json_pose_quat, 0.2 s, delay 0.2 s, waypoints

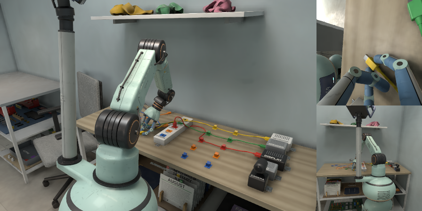R 341 243 19, -55 30 -78, 69 -36 -63, 30, tips 0 29 102, 18 9 147, -18 9 146. Base. Camera -486 -518 622, 73 57 -37, 60 -80 -3
{"arm": {"position": [0.341, 0.243, 0.019], "rotation": [0.287, -0.808, -0.486, 0.170], "gripper": 0.030, "thumb": [0.000, 0.029, 0.102], "index": [0.018, 0.009, 0.147], "middle": [-0.018, 0.009, 0.146]}, "base": [0.000, 0.000, 0.000]}

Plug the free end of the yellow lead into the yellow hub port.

{"arm": {"rotation": [0.292, -0.804, -0.488, 0.175], "gripper": 0.007, "thumb": [0.000, 0.028, 0.102], "index": [-0.005, 0.000, 0.140], "middle": [0.005, -0.001, 0.140]}}
